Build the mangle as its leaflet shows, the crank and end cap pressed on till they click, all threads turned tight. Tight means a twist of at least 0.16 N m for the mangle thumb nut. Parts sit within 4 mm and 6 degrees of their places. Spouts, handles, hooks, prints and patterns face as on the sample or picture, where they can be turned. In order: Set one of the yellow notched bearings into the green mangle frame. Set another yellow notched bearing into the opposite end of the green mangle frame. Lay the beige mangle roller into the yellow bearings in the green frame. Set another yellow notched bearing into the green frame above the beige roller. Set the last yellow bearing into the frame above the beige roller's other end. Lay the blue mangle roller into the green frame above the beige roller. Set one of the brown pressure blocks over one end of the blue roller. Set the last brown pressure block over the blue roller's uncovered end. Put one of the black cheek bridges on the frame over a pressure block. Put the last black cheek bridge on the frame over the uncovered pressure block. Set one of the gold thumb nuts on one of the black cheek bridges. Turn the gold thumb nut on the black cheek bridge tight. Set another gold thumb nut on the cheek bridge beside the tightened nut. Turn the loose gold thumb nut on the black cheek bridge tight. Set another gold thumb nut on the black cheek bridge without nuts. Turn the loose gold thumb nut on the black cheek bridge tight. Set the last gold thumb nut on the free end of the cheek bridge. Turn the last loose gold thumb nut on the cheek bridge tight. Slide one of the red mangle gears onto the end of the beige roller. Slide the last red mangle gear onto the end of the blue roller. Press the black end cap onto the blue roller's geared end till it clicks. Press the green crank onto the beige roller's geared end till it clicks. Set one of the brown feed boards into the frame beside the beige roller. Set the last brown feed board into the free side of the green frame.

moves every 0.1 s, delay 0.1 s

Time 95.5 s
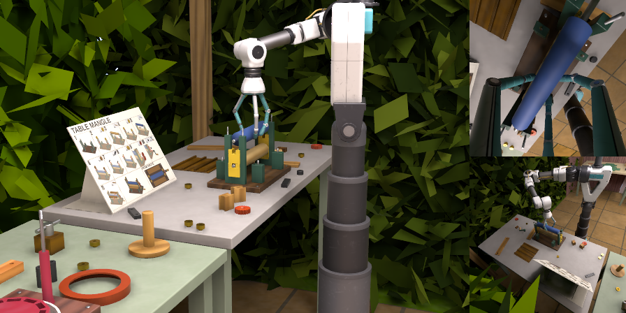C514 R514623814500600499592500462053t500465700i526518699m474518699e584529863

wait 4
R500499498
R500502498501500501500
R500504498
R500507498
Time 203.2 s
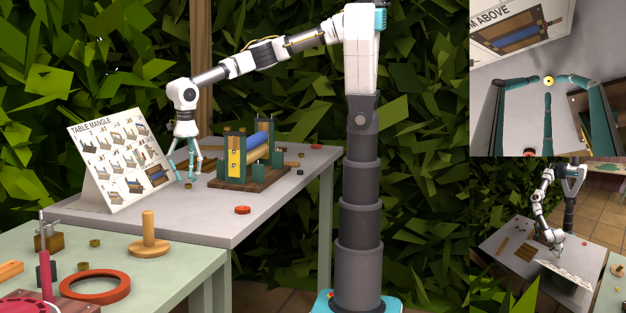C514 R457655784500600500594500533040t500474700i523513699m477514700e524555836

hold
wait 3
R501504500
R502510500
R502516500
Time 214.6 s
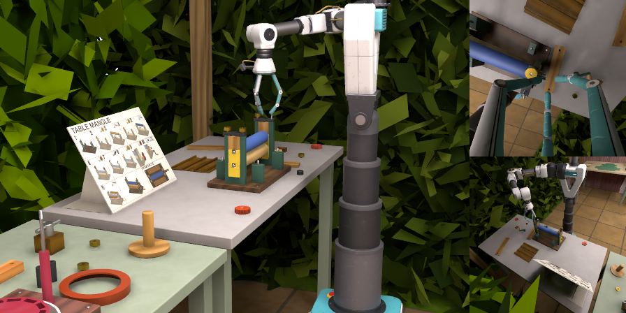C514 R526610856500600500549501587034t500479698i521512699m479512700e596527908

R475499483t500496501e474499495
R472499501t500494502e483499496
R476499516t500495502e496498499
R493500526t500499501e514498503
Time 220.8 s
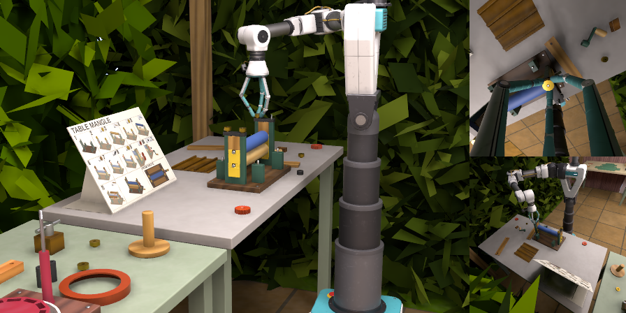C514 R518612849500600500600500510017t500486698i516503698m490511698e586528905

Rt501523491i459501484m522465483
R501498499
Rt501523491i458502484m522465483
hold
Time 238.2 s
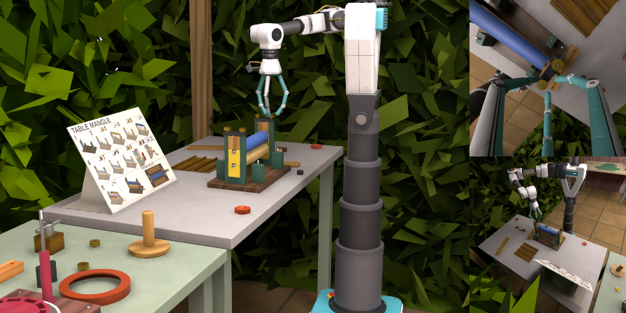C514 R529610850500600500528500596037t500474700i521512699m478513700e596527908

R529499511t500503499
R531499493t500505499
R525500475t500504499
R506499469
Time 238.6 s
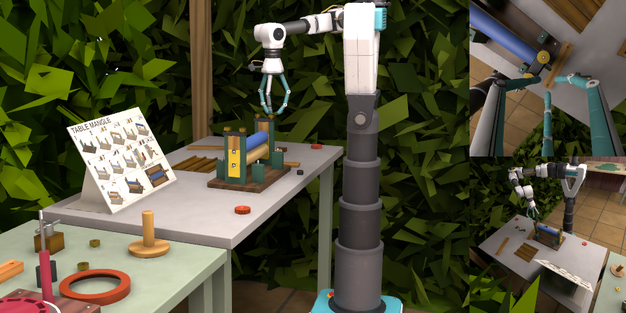C514 R536610854500600499529501596034t500479699i521512699m478513700e604527909

R485499473
R474499487t500497501
R472498503
R479499519t500498501
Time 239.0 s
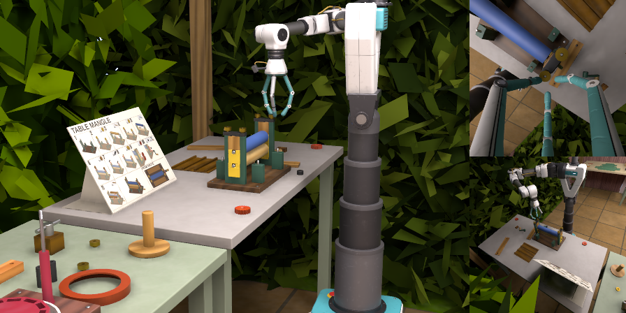C514 R533610846500600500528500596037t500474700i521512699m478513700e595528907

R496499528t500501500
R514499525
R529499512t500503499
R530499493
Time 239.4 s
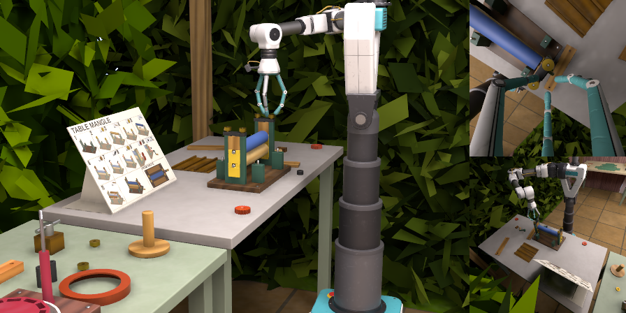C514 R530610854499600500529501596040t500470701i521512699m478513700e602527908

R526499474t500506498e504497501
R507498468
R486499473
R477500482t500497501
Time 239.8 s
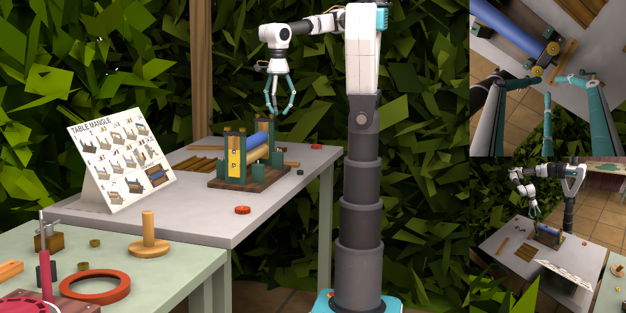C514 R537610849500600500529500596032t500481698i521512699m478513700e599527908

R479499487t500493502
R486499491t500496501
hold
Rt500500501
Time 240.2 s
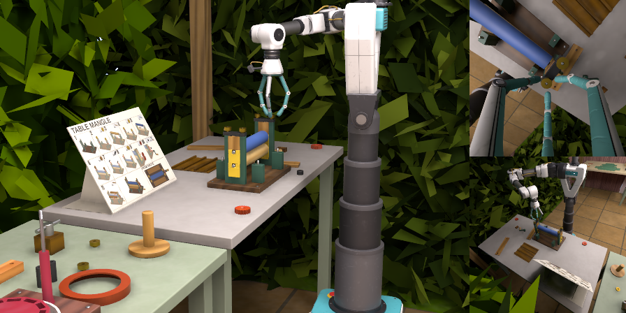C514 R531610844500600500528500596037t500475699i521512699m478513700e592527907

Rt500501500
Ri501500501
hold
hold
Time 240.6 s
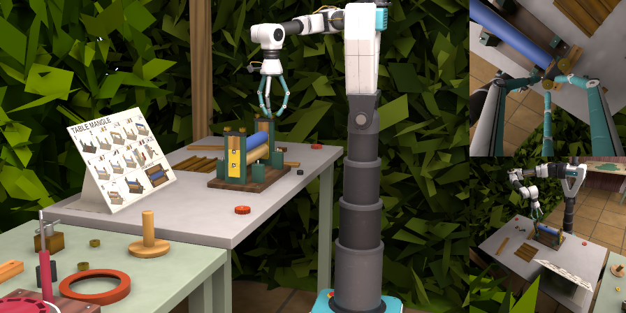C514 R531610844500600500529500596036t500475700i521512699m478513700e593527907

R501502499501504500500
R501504499501506500500t500503500i497498500m503498500
R501504498500506500500t500505500i495497500m505497500
R501502498500504500500t500505500i495497500m505497500
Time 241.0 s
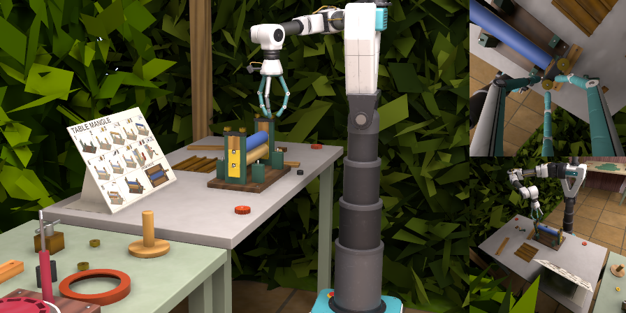C514 R531611844500600500532500595033t500477699i520511700m480512700e592528907

Rt500505500i495497500m505497500
Rt500505500i496498500m504497500
Rt500506498i491495497m508495497
Rt500513495i481490492m518490492
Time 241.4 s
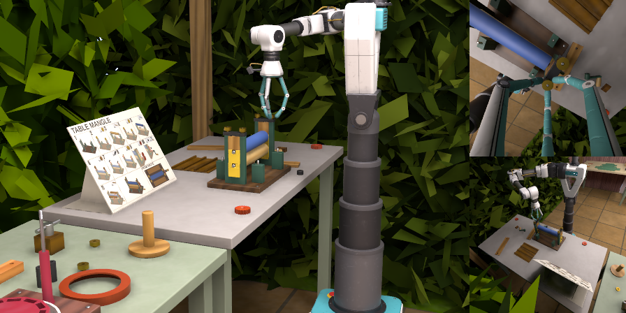C514 R531611844500600500535500594020t500484699i515508700m486508699e592528907

Rt500516494i477487490m521488490
R500498499500503500500m521488491
R500498498500519500500t500517494i477487490m522487490
R500498498500537500500i476487490
R500498498500551500500m522486490
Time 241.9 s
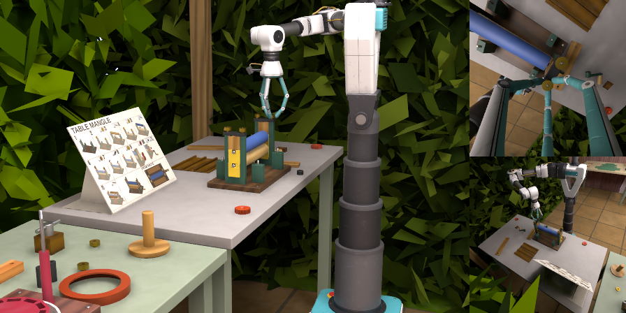C514 R531612844500600500550500587019t500484698i515507699m488509699e592528907

R500498499500555500500e504501500
R500498499500541500500t500519493i472486487m523481488
Rt500522492i468485485m524478487
Rt500524490i464485482m526475484
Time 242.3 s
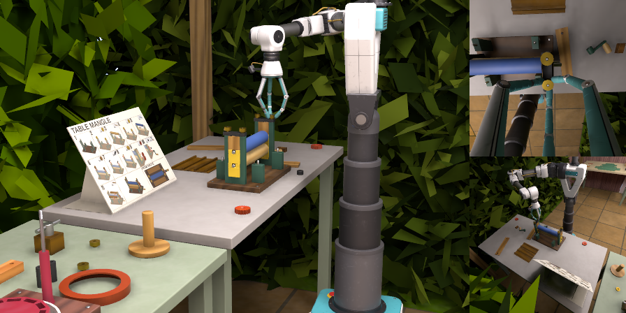C514 R531612844500600499585500553018t500485698i516505699m490511699e592529907

Ri463486483
R500498499501501500500m525474485
hold
hold
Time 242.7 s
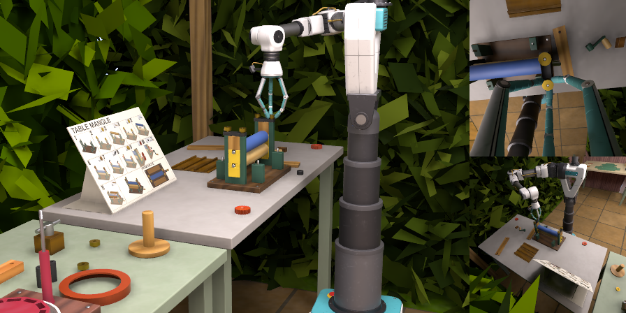C514 R531612844500600500586500551018t500485698i515506699m490510698e592529907

Ri463487483m524473485
R500498500500510501500
R500498500500529501500m523472485
R500498499500537500500
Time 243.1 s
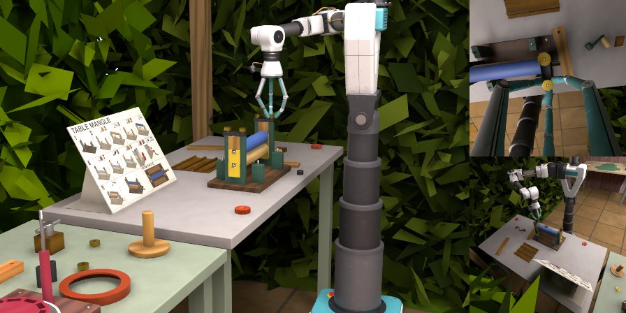C514 R531612844500600500590500543018t500485698i515506699m490510699e593529907

R500498499500529500500i463488483m523471485
hold
Rt501524491i461489483m522469485
hold
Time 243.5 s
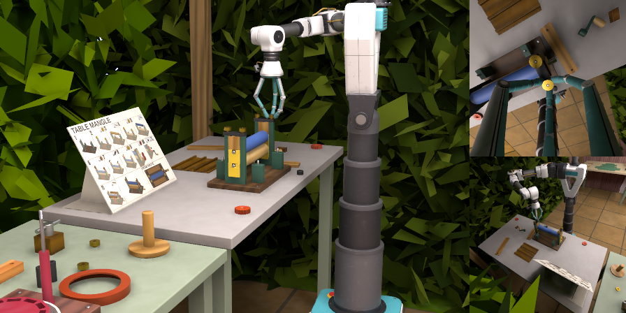C514 R531612844500600500598500520018t500485698i515505699m490510698e593529907

hold
R500498500500505500500i461490482m521468484
R500498500500508500500
R500498500500508500500t501524491i461491483m521467484
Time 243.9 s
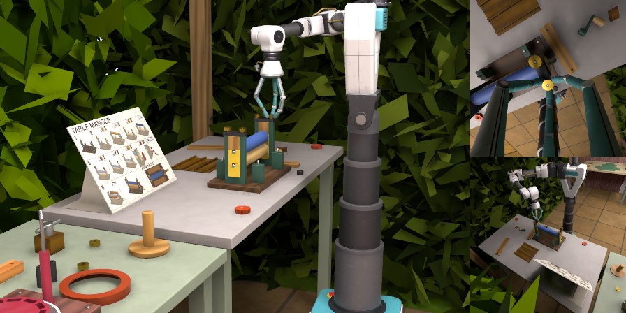C514 R531612844500600500599500516018t500484698i515505699m490510698e593529907

hold
Rt501524491i460492483m520466484
hold
hold
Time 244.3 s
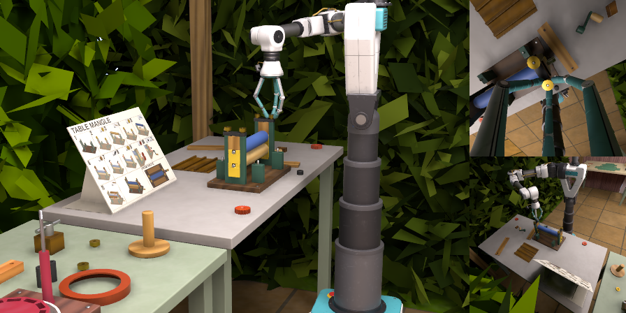C514 R531612844500600500599500513018t500484698i515506699m489510699e593529907

Rt501512496i480494493m513486493
Rt500501500i500499500m501500500
Rt500499500i501500500m499500500
R500498500t500498500i501501500m498500500
Rt500498500i500502500m498499500
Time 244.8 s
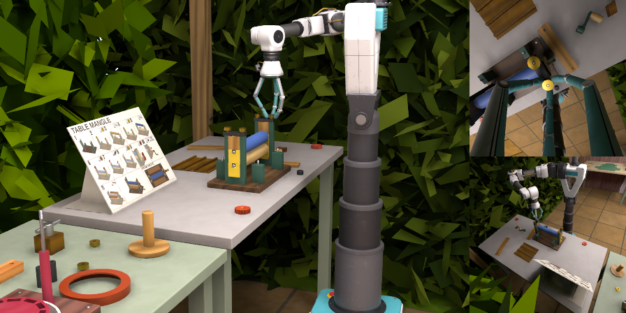C514 R531611844500600500599500512023t500482698i517506699m488513699e593529907

Rt500498500i501502500m498500500
Rt500494500i504504500m493501500
Rt500494501i504504500m491500500
Rt500497501i503504500
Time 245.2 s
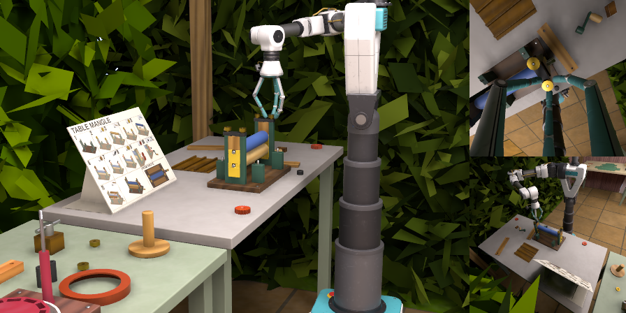C514 R531611844500600500599500512035t500476699i521510699m480513699e593529907

Rt500499501i501502500m497499500
hold
hold
R501492498m501500500
R501485497t500497500i502502500m498501500e502492500
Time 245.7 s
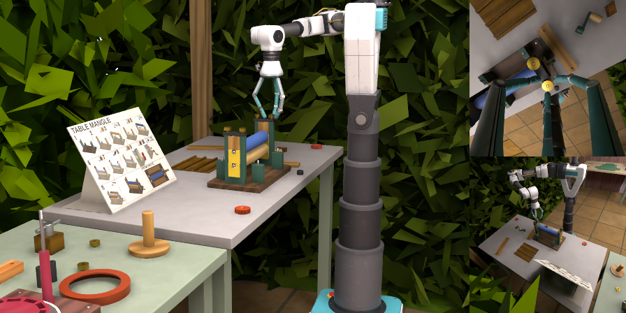C514 R531611844500600500599500512036t500476700i521512700m478512699e593529907

R502479490t500491500i507505500m493504500
R503480481t500488500i510506500m490506500
R505491464
R507505450
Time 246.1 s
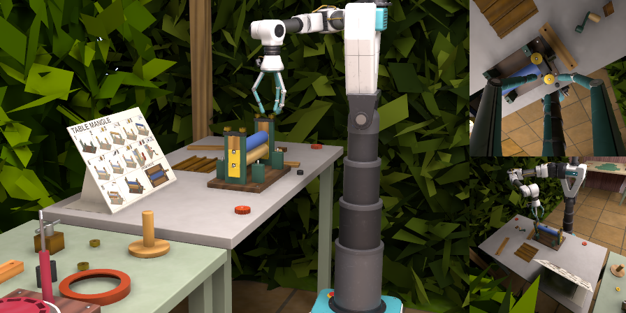C514 R532605840500600500599500512058t500464700i530517700m469518699e589527906

R509516438500501500500
R510521432
R510522429500501500500e438517472
R509522428e435518465
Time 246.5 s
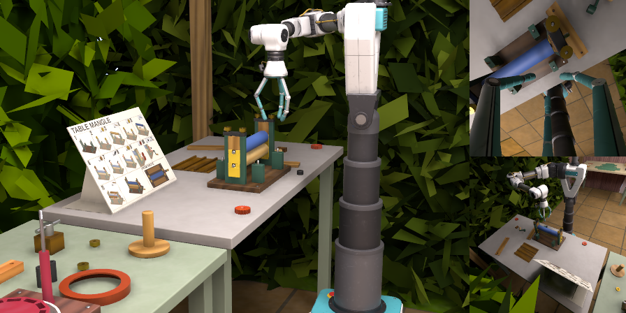C514 R535612819500600500599500511060t500463700i532518700m468518699e570532899

R505523428
R501524429
R494525430500501500500
R487525431
